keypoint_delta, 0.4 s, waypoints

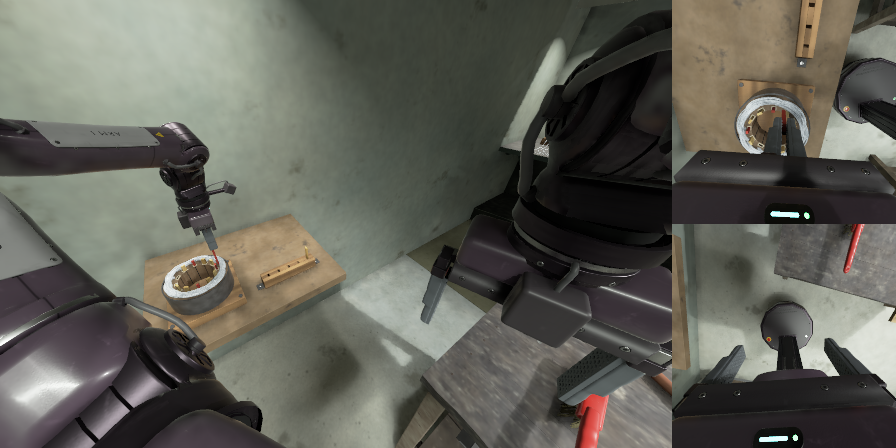R 153 223 114, 0 100 0, 79 0 -61, 110. L -344 401 479, 0 100 0, 56 0 -83, 6. Base. Camera 600, 0 57 82, 100 0 0

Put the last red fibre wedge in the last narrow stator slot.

R500500500500500500500500500 L400510455495500504501500494 B500500500
